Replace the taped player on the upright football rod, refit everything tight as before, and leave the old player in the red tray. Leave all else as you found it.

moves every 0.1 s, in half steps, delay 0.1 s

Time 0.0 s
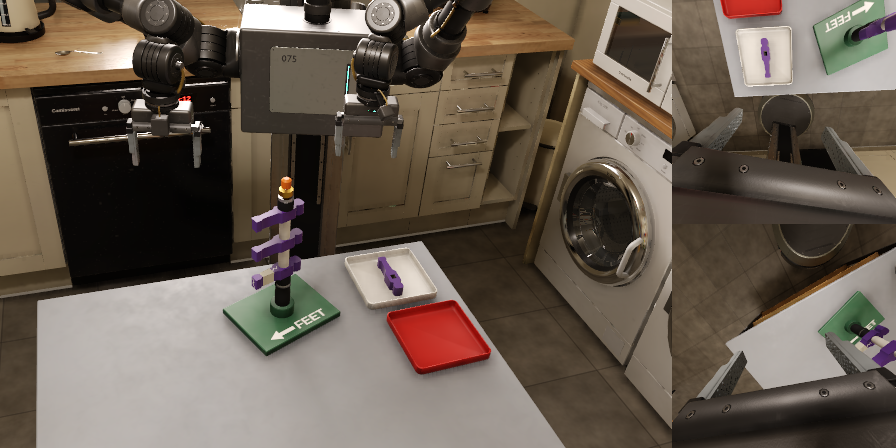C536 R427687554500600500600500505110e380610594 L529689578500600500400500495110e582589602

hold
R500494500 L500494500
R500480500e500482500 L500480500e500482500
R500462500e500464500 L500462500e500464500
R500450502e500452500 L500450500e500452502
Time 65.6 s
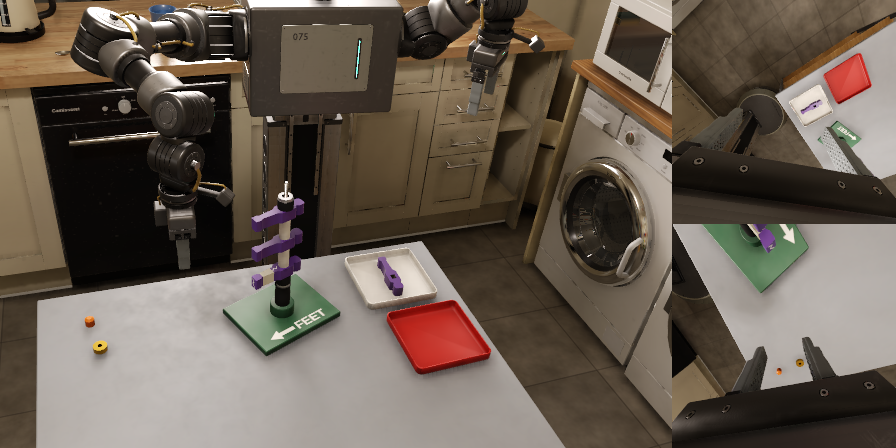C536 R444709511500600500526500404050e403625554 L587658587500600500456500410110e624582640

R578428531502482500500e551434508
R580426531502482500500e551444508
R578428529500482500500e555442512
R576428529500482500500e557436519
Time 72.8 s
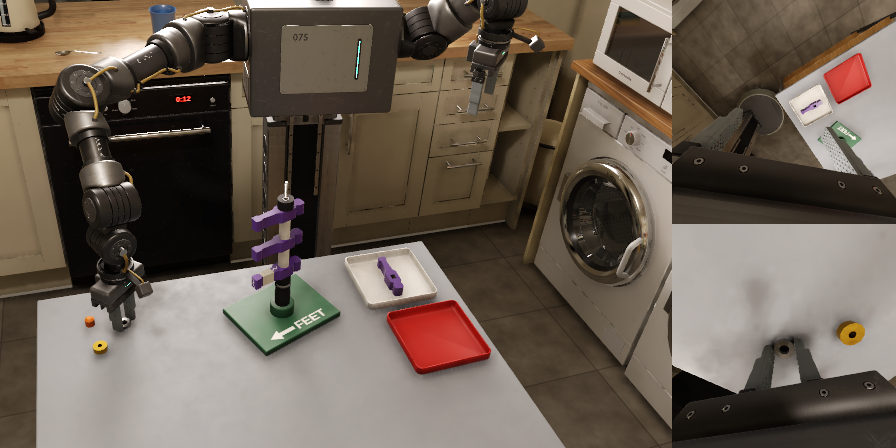C536 R407761514500600501458501409036e386656559 L587658587500600500456500410110e624582640

hold
hold
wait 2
R500478500
R502452500500498500500
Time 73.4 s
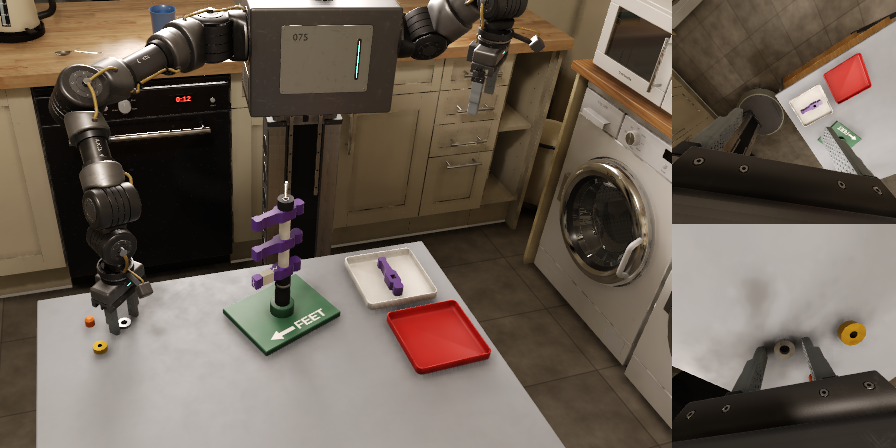C536 R407762514500600501458501409049e386656559 L587658587500600500456500410110e624582640

R514428501500494500500
R530416504500488500500
R548410507500482500500
R561412509500476500500
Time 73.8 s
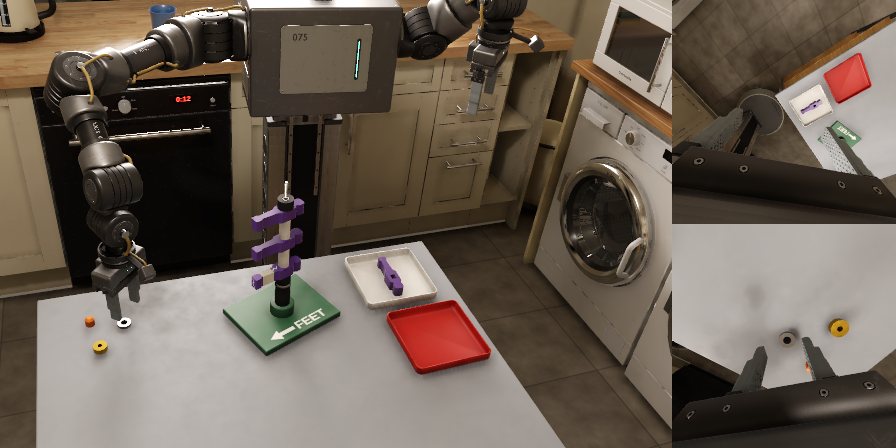C536 R410749515500600501462501407049e384648561 L587658587500600500456500410110e624582640

R567414511500474500500
R569412511502472500500
R567414513502472500500
R569414511500472500500e534442490
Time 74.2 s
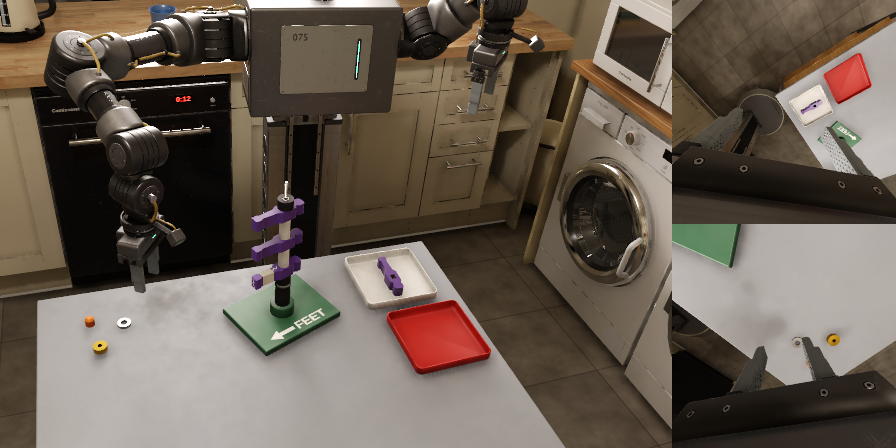C536 R423731517500600500479500402049e387638560 L587658587500600500456500410110e624582640

R569416513500474500500
R571416511500474500500e546434492
R573418514502472500500e552430495
R575420512502472500500e553434498
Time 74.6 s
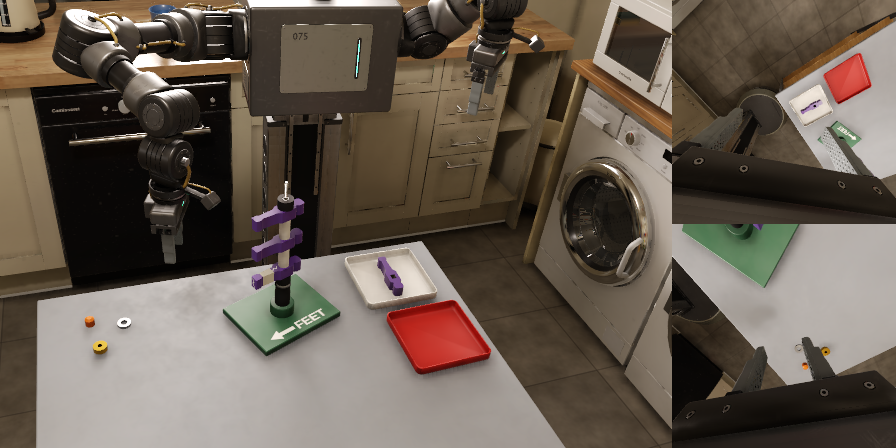C536 R437713519500600500498500400049e394626558 L587658587500600500456500410110e624582640

R577424512500472500500e559434501
R581426511500472500500e564430504
R583428514500472500500e568436505
R587430514500472500500
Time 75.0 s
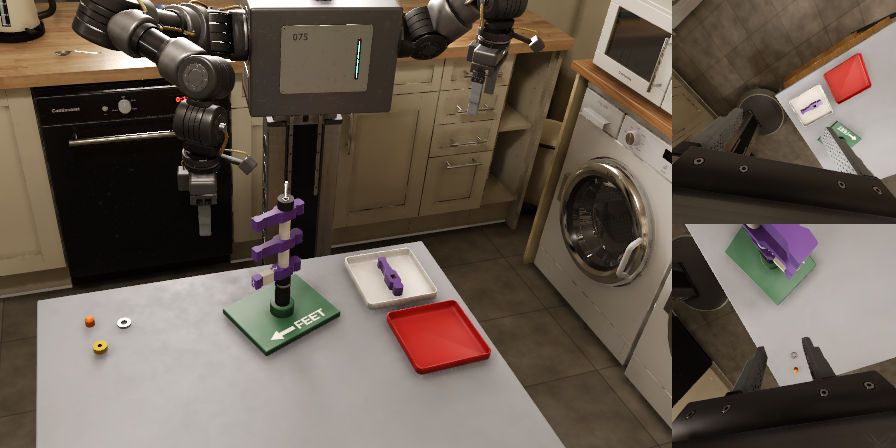C536 R453698522500600500518500402049e406612558 L587658587500600500456500410110e624582640

R587436514500474500500
R591438515500474498500e577450510
R591440515500472498500e584444520
R589442515500472500500
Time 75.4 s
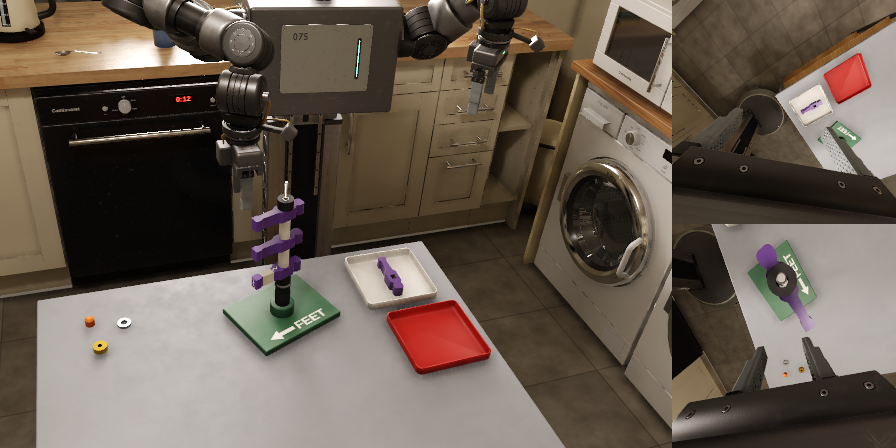C536 R471684525500600500537500407049e421601560 L587658587500600500456500410110e624582640

R579462513500476500500
R565486510500482500500
R538508505500490500500
R514516503500496498500
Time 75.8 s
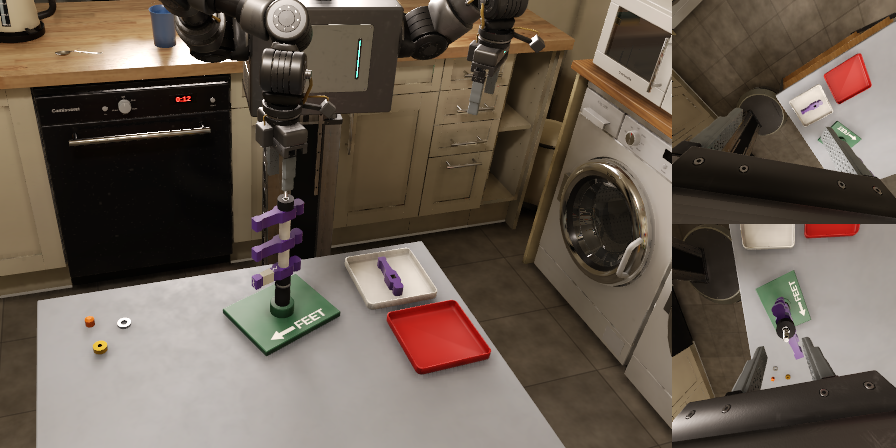C536 R487676527500600500552500415049e436595563 L588658588500600500456500410110e624582640

R500514500
hold
R498500500500500500500
hold
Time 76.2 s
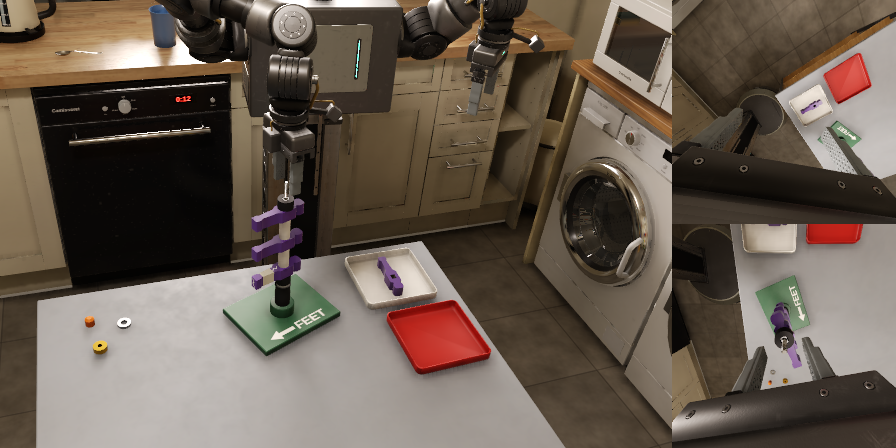C536 R489678527500600500554500416049e437596562 L587658587500600500456500410110e624582640

hold
R500516500
R498534500
R498546502
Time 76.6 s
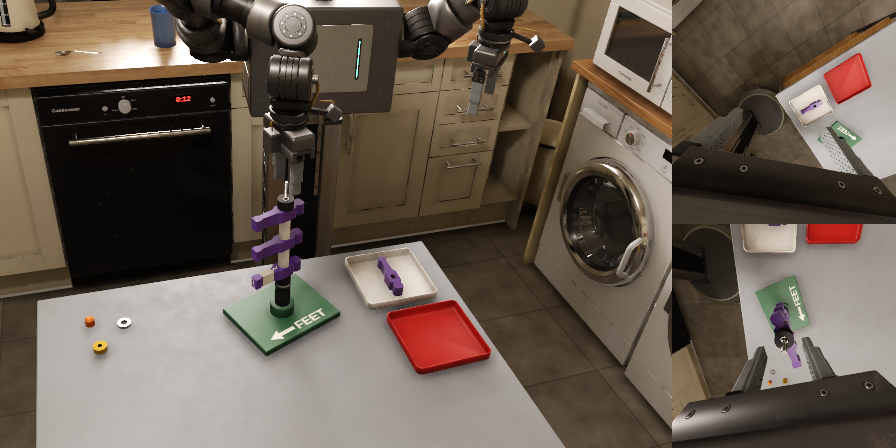C536 R489679527500600500554500416049e437596561 L587658587500600500456500410110e624582640

R500546500
R500536500
R500524500
R500512502
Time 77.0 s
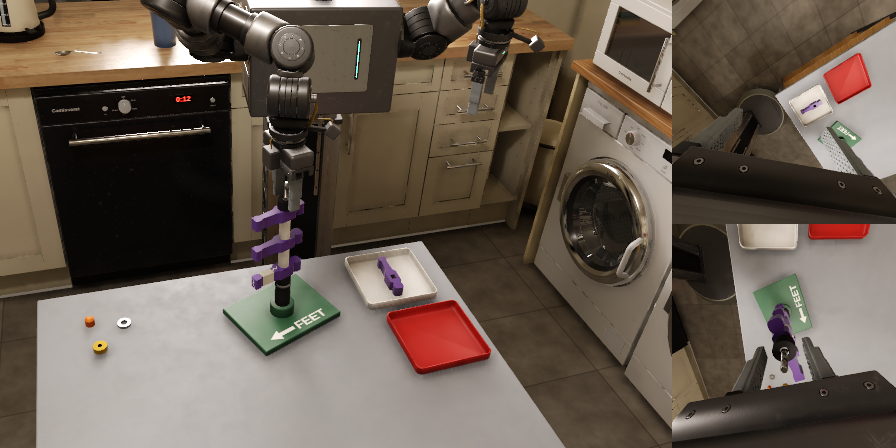C536 R489688527500600500554500416049e436601558 L587658587500600500456500410110e624582640

hold
hold
R500498500500500500460
R500498500500500500460
R500500500500500500460
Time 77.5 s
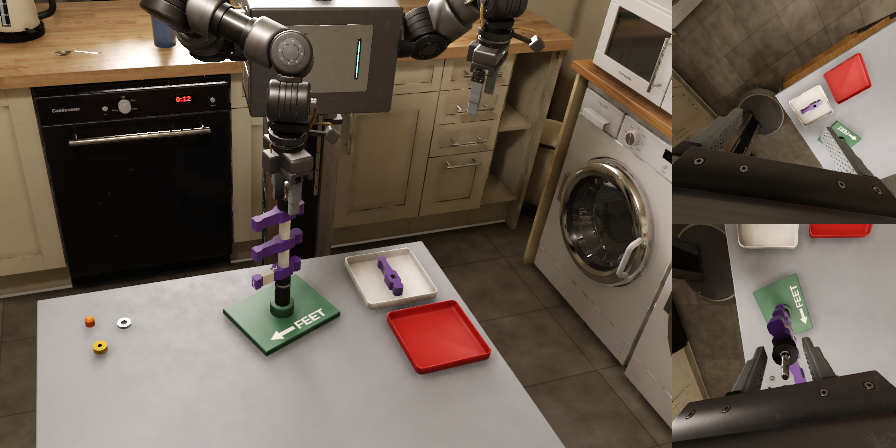C536 R489690528500600500554500416049e436602557 L587658587500600500456500410110e624582640

R500500500500500500460
R500500500500500500468
hold
hold
hold
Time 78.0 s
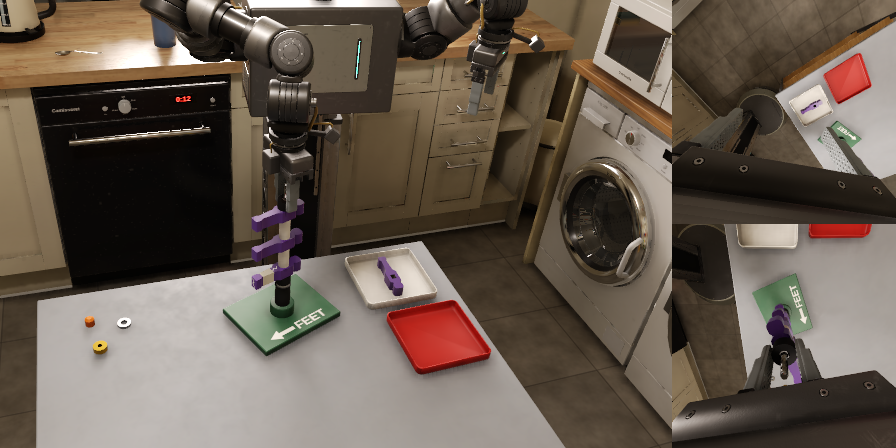C536 R489690527500600500554500416030e436602557 L587658587500600500456500410110e624582640

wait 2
R500492502
R500484502
R500474502
R500464502
R500444502
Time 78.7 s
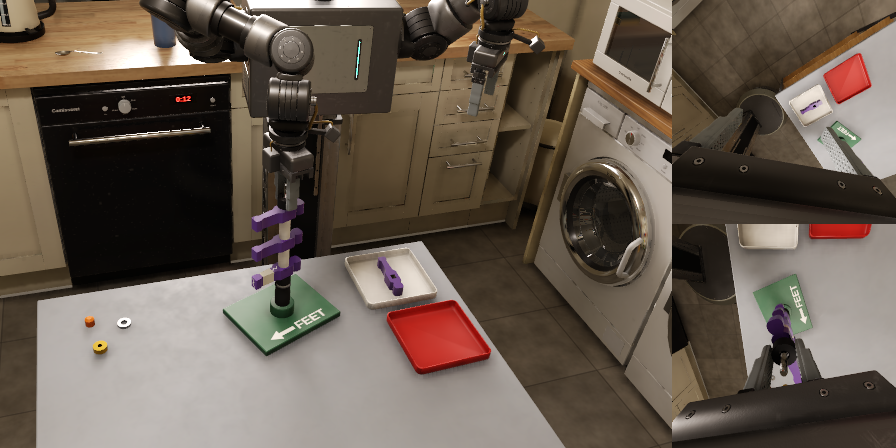C536 R489688527500600501554500416030e436602558 L587658587500600500456500410110e624582640

R498420502
R496404501
R488416500500504502500
R462478487502510502500
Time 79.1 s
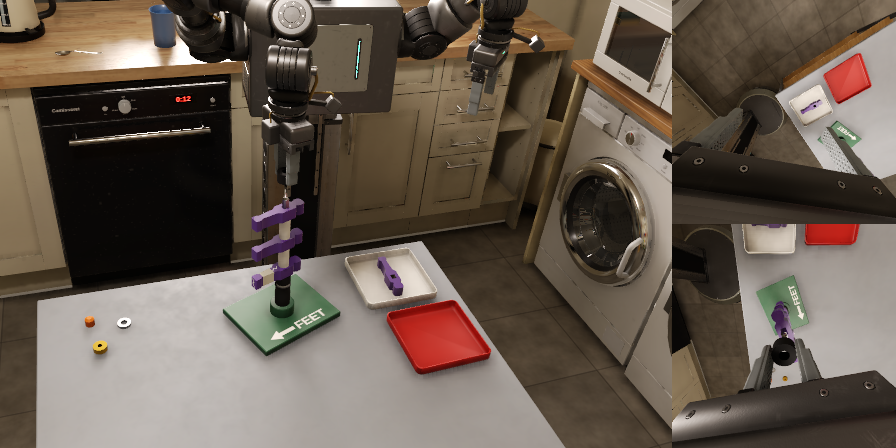C536 R488672527501600500553499415030e436594563 L587658587500600500456500410110e624582640

R434534473502518500500
R417568466502522500500
R413572465500524500500
R414574470500522500500
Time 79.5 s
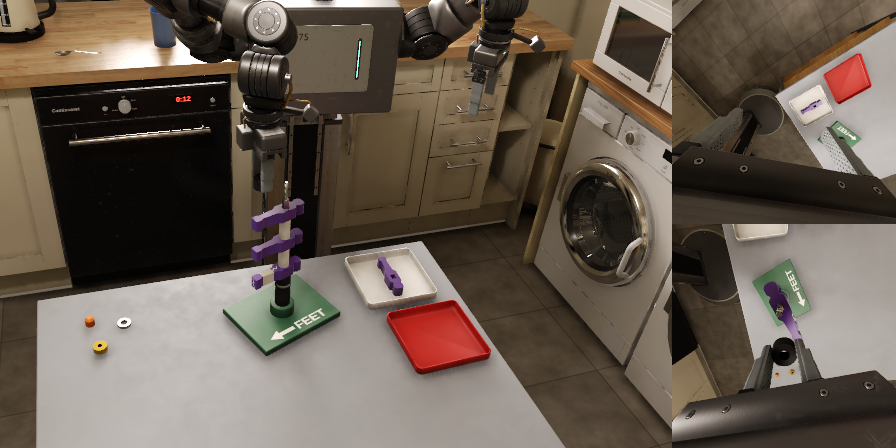C536 R475678522500600501542501409030e429596562 L587658587500600500456500410110e624582640

R420572473498522500500e442540485
R424574473498522500500
R426578472500522500500
R428582472500522500500
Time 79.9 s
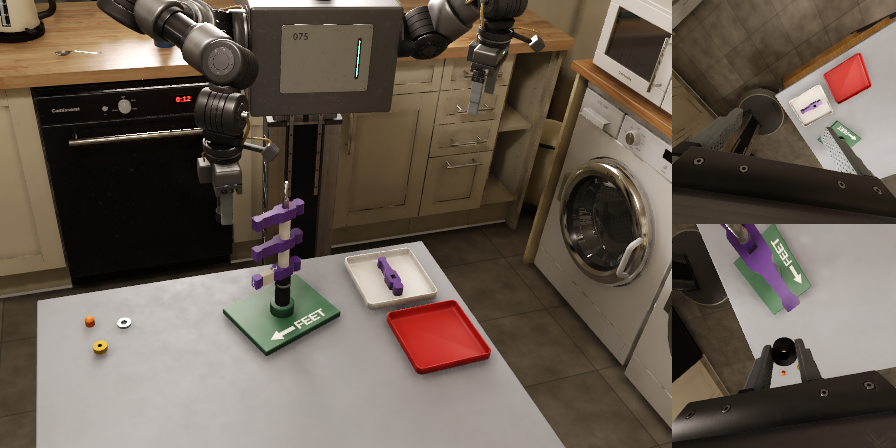C536 R459693516500600500527500404030e417605559 L588658588500600500456500410110e624582640

R430586473500524500500e453572481
R431588475500524502500e454576483
R433588475500524502500e464568487
R437588476498522500500e467568490
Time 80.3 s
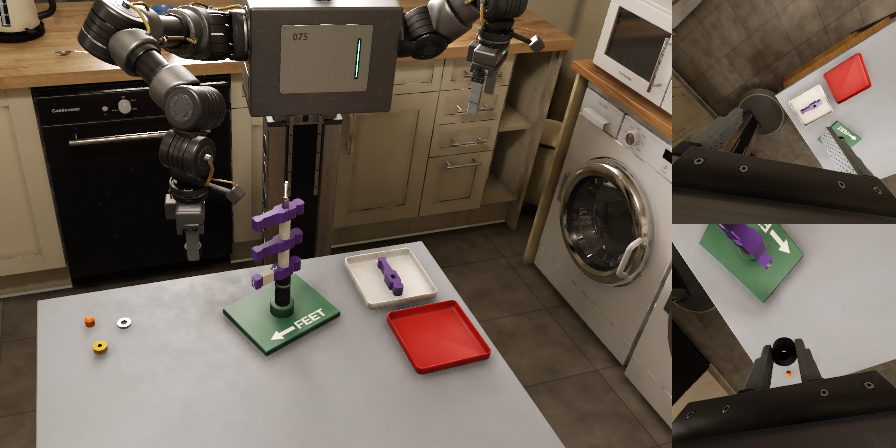C536 R445711511500600501511501401030e408619555 L587658587500600500456500410110e624582640

R439592476498522500500e465578491
R441592479498522500500
R441592479500522500500
R439592476500522500500e485576495
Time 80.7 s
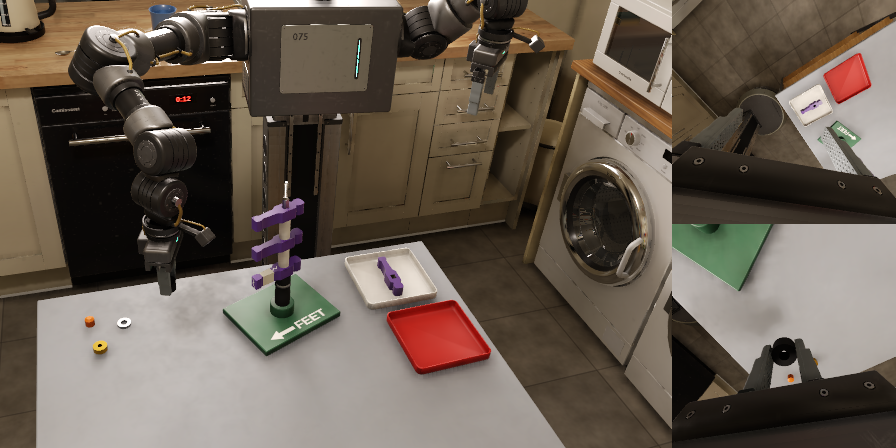C536 R432730506500600500495500400030e402633553 L587658587500600500456500410110e624582640

R441592477498522500500
R448588482498520500500
R456584484498516502500
R473574491500510502500
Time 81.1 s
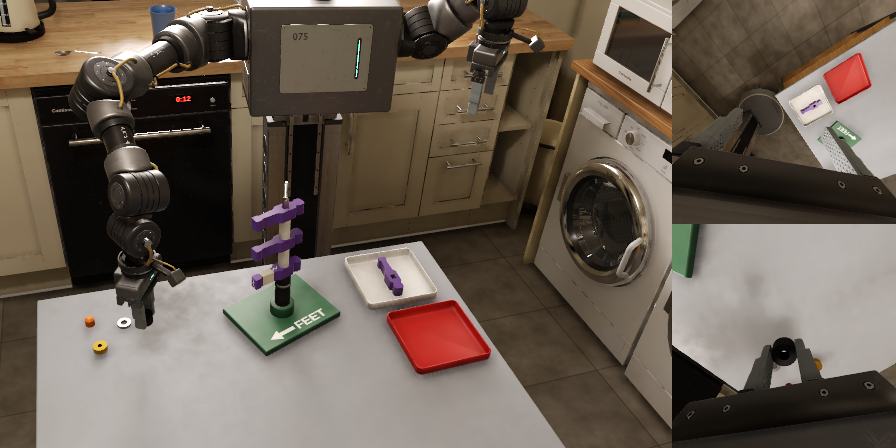C536 R421748502500600500481501402030e400648552 L587658587500600500456500410110e624582640

R491562496
R500546500
R500530500
hold
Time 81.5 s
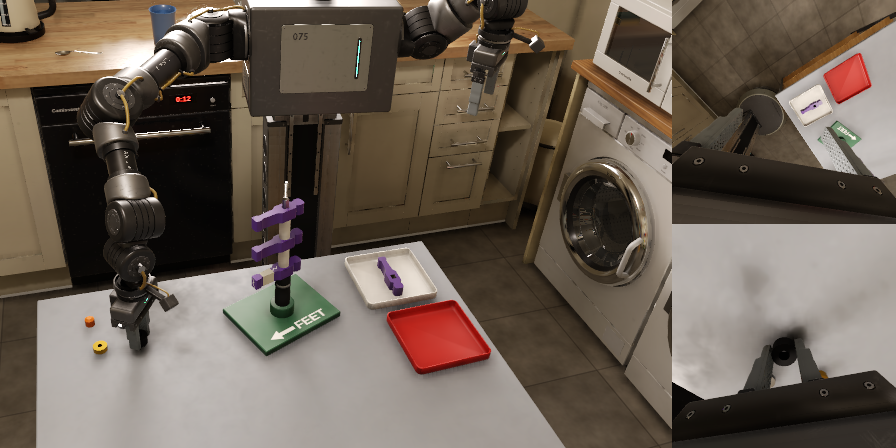C536 R419760501500600500478500402030e403657551 L587658587500600500456500410110e624582640

hold
R500502500
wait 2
R500502500500500498520
hold
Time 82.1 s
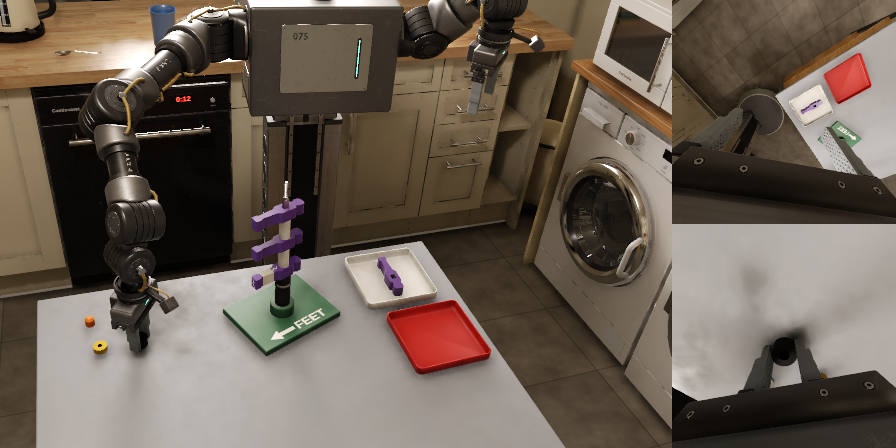C536 R419761501500600500478500402030e403658551 L587658587500600500456500410110e624582640

hold
hold
hold
hold
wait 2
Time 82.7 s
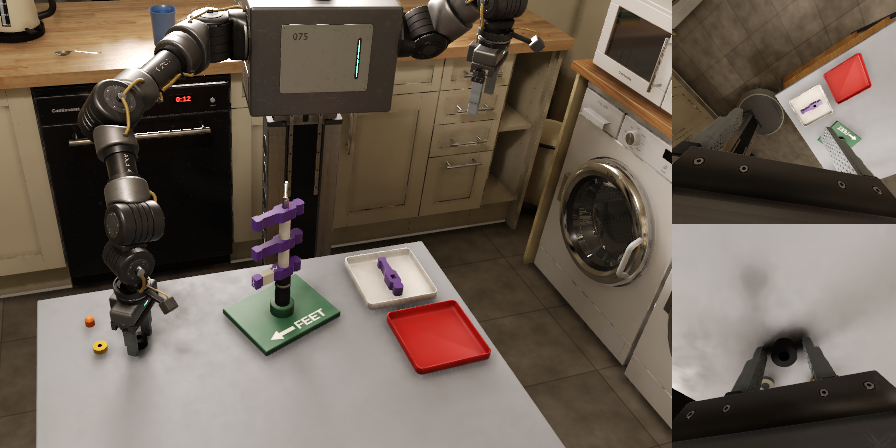C536 R419761501500600500478500402050e403658551 L587658587500600500456500410110e624582640

R500476500
R502450500
R514424503501496496500
R527416507502490490500
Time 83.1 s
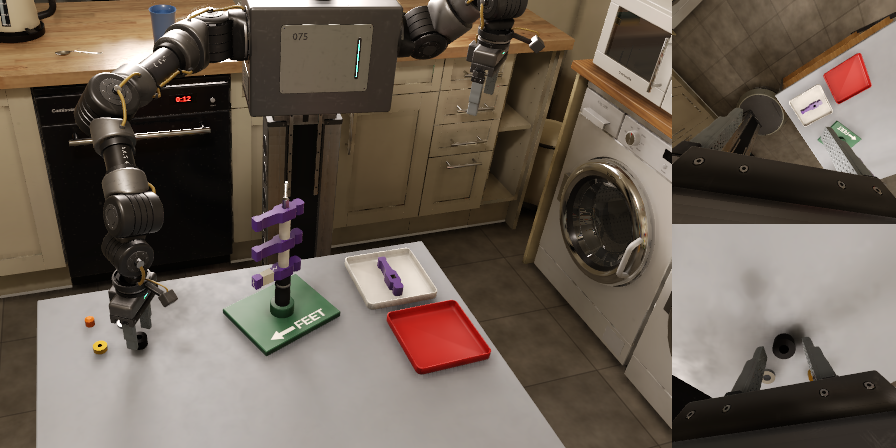C536 R419755501501600500478500402050e401655551 L587658587500600500456500410110e624582640

R549418509505482483500
R565428512506476477500
R573432512507474473500
R573432512507472473500
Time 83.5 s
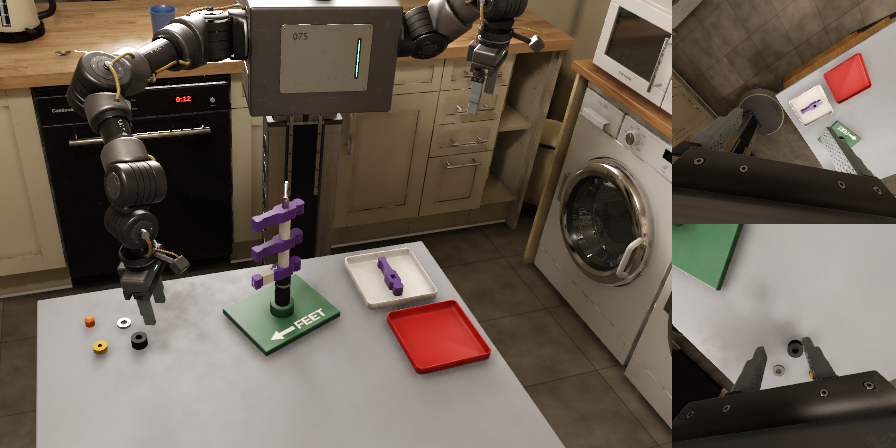C536 R430739503513599504492505400050e399646552 L587658587500600500456500410110e624582640

R575430514507472473500
R575430514508472471500
R573432514508474471500
R571432513507474473500
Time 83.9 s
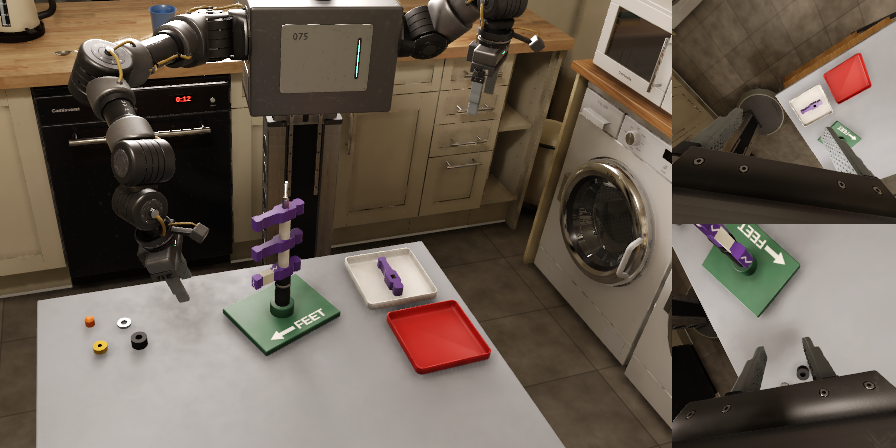C536 R444725505531594513513510401050e400640552 L587658587500600500456500410110e624582640

R572430516507472473500
R570430517507472473500
R570430517507474473500
R568430519507474473500
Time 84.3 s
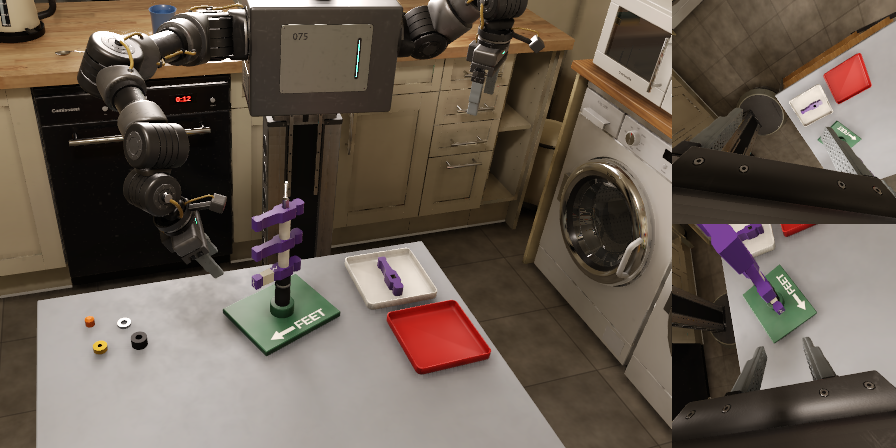C536 R459711509544586525533510406050e406635551 L587658587500600500456500410110e624582640

R565428522507472473500
R562426526507472473500
R557424531509472473500
R554424537507474473500
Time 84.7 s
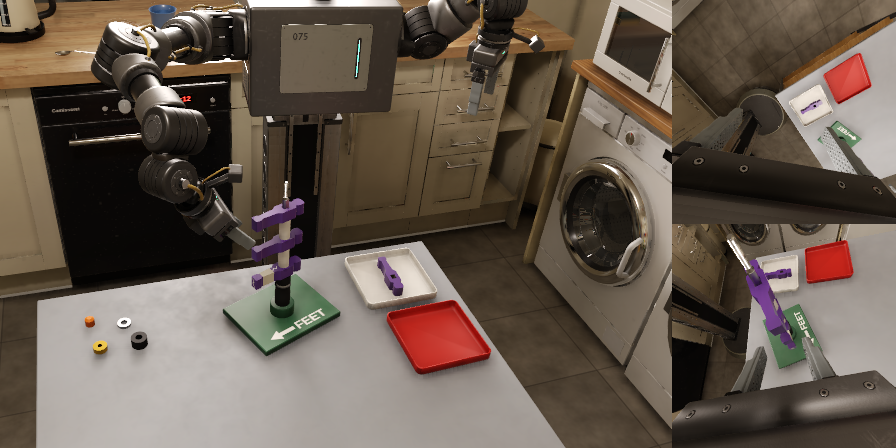C536 R472696513553576538552506415050e413629550 L587658587500600500456500410110e624582640

R551442542507476475500e505478505
R547462543506482481500
R534488535504490489500
R521504518501496494500
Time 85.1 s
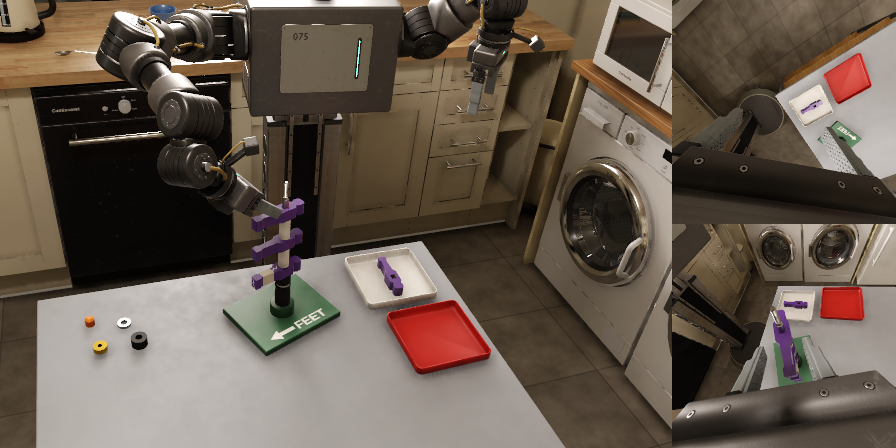C536 R482685522557565549565501424050e416625550 L587658587500600500456500410110e624582640

R509510508
hold
hold
hold
R510510510
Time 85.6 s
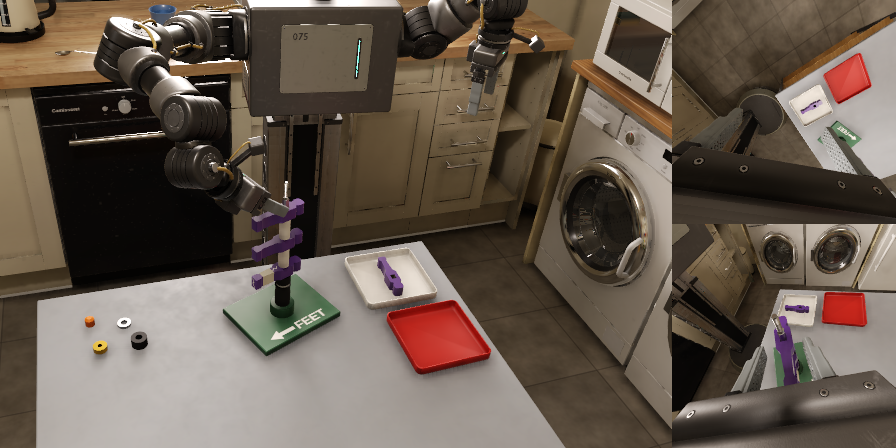C536 R484687523558564550566500425050e414627550 L587658587500600500456500410110e624582640

R519522518500498500500
R526530523
R526528523500498500500
R521522518500498500500
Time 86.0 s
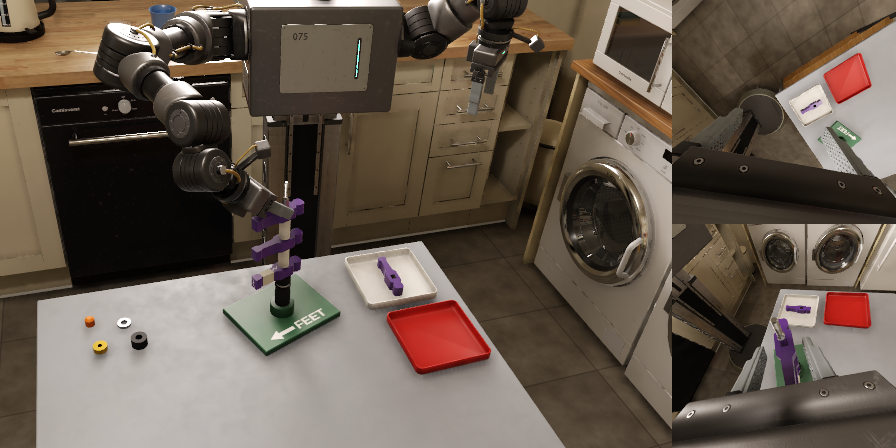C536 R487690526557564551566500425050e414630549 L587658587500600500456500410110e624582640

R514514513
R507508507
hold
hold
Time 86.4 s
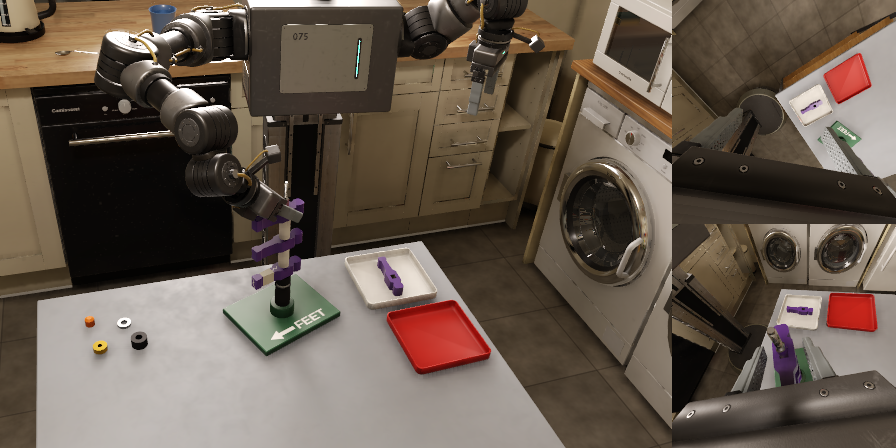C536 R490694529557564551567500426050e413633549 L587658587500600500456500410110e624582640

R500500500500500500460
R500500500500500500460
R500500500500500500460
R500498500500500500460
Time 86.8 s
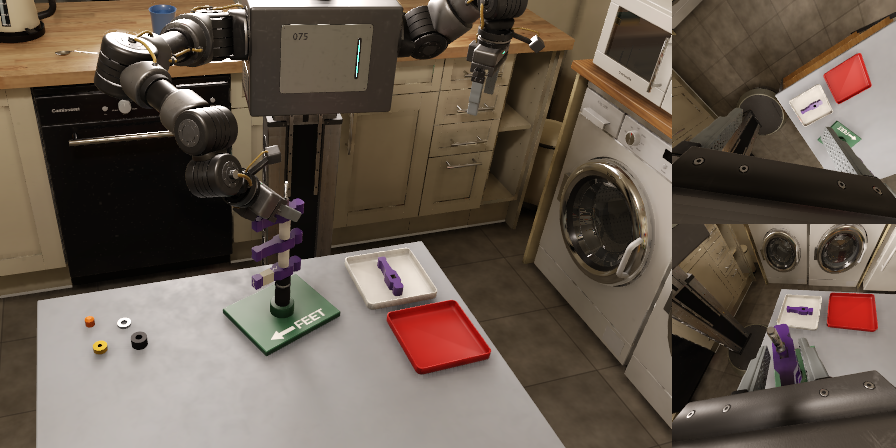C536 R490694529557564551567500426033e413633549 L587658587500600500456500410110e624582640

hold
hold
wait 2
R498484500
R498466500
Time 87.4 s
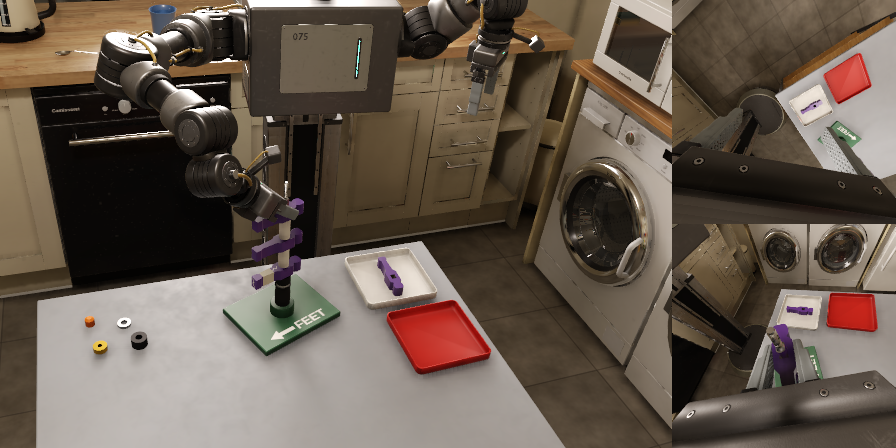C536 R491694529557564551567500426026e413633549 L587658587500600500456500410110e624582640

R500442500
R500424500
R498406500
R496402497
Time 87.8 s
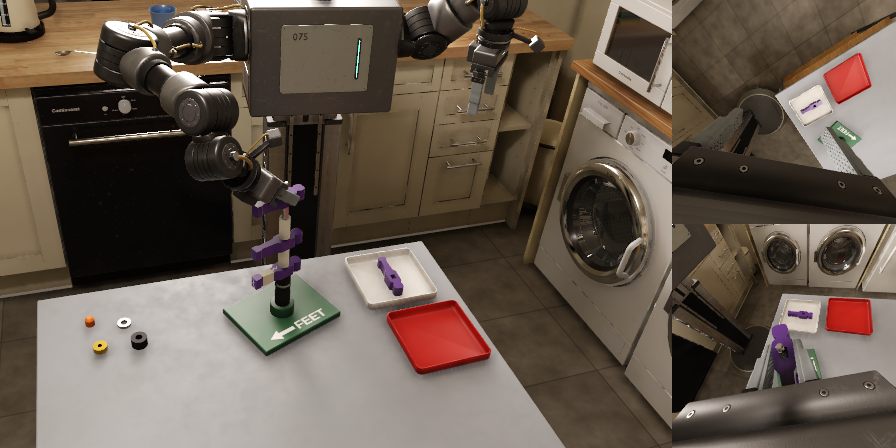C536 R491683529556565551567500426026e414628550 L587658587500600500456500410110e624582640

R494410487500502498500
R489428471500506500500
R478476445500516500500
R470528423500522500500
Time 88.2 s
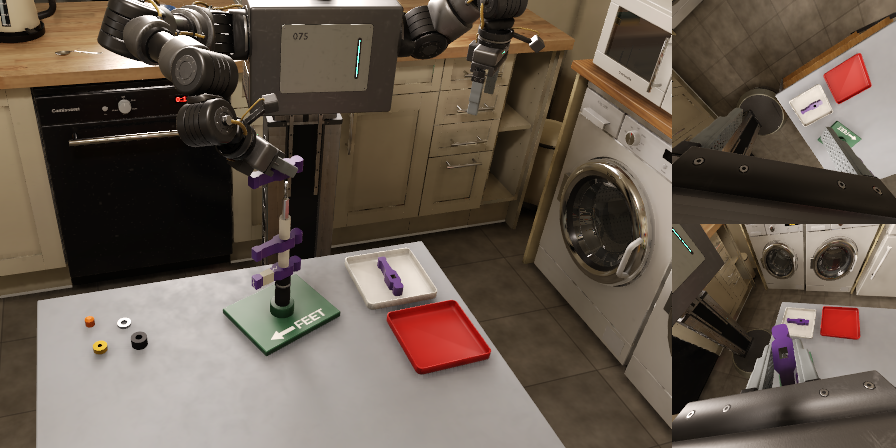C536 R489667525558565549565500424026e416616553 L587658588500600500456500410110e624582640

R461564415502526500500
R458576421500528500500
R458584439500528500500e476568485
R459594456500528500500
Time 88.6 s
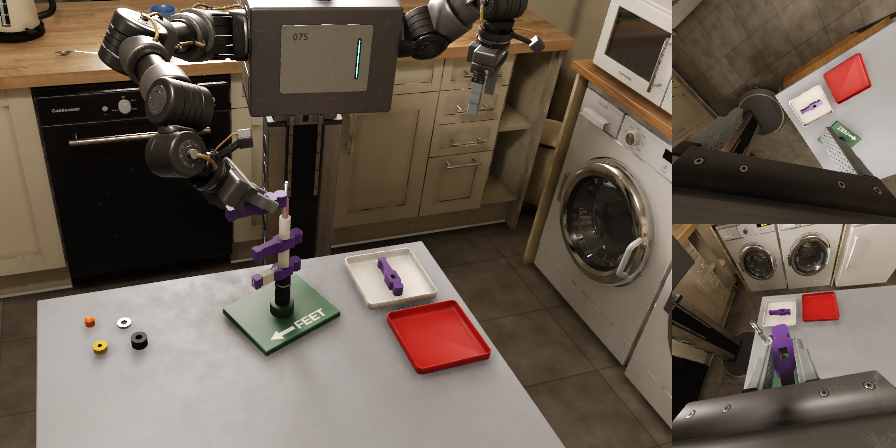C536 R481679509566564538550500413026e417622551 L587658587500600500456500410110e624582640

R461600470500528500500
R462602477498528500500
R463602483498526500500
R462604487500526500500
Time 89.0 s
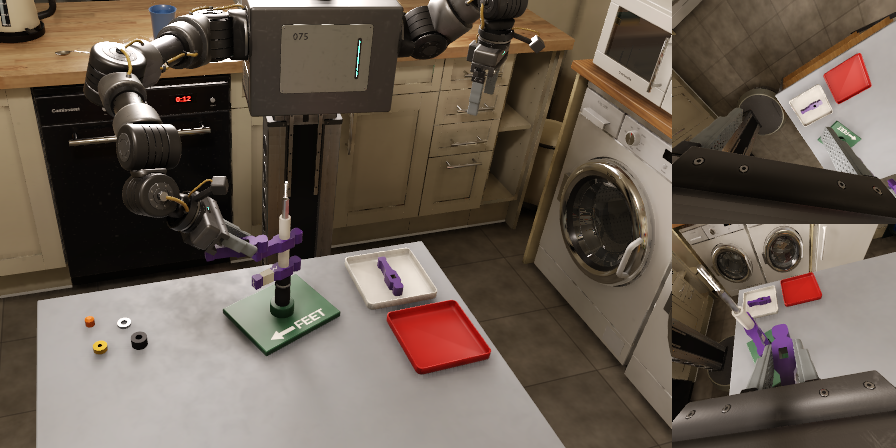C536 R474699503573564525532500405026e407639550 L587658587500600500456500410110e624582640

R463602489500526500500
R465604491500526502500
R465604491500526502500
R463606491500526500500
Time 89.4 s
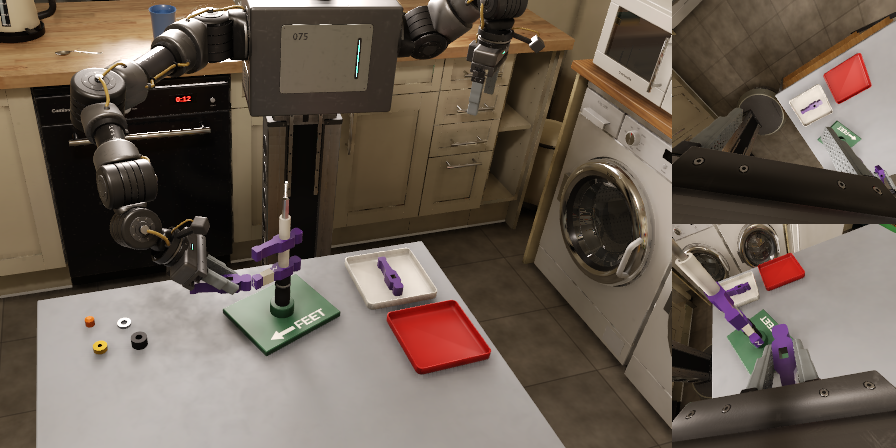C536 R466721500575565512515501401026e397654553 L587658587500600500456500410110e624582640

R463602491498526500500
R463602491498524500500
R467596492500522500500
R475590493500518500500
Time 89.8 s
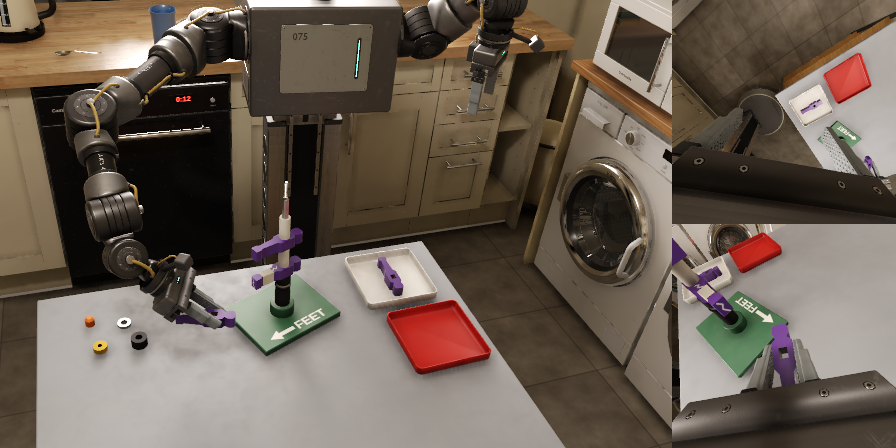C536 R459742498577564499498500400026e391668558 L587658587500600500456500410110e624582640

R486576497
R494562499500504500500
R498544500
R500528500
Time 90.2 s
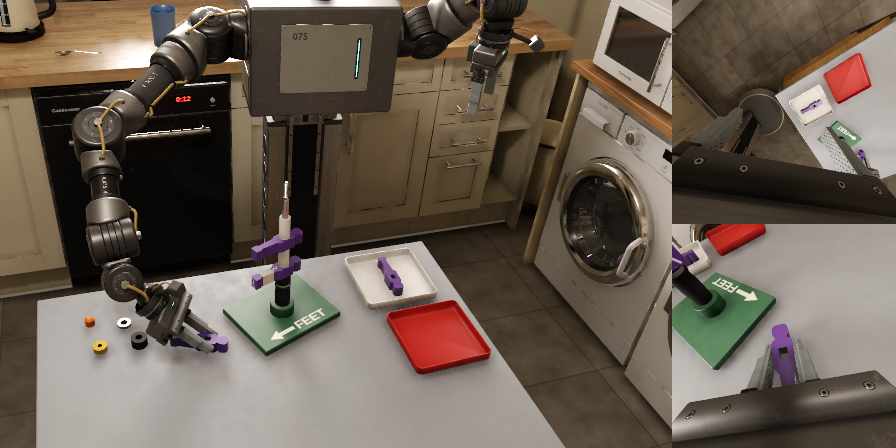C536 R456757498576564494491501400026e393678560 L587658587500600500456500410110e624582640

hold
R500502500
hold
hold
R502502500500500500524
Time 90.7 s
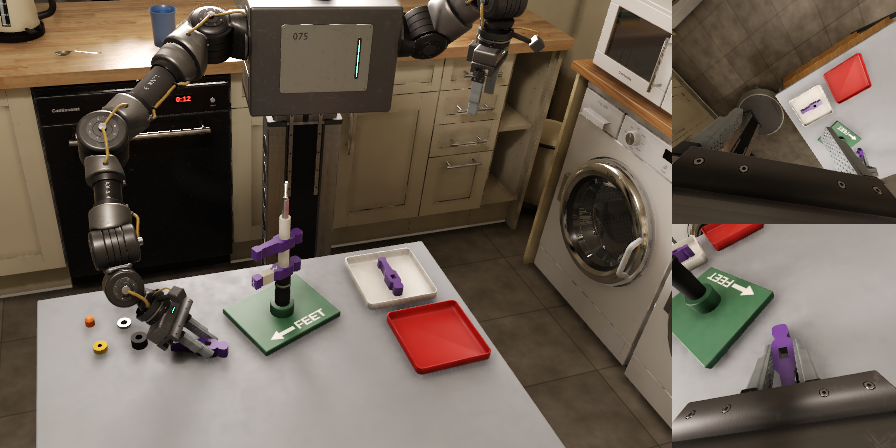C536 R456759498576564493491500400026e394680560 L587658587500600500456500410110e624582640

hold
hold
hold
hold
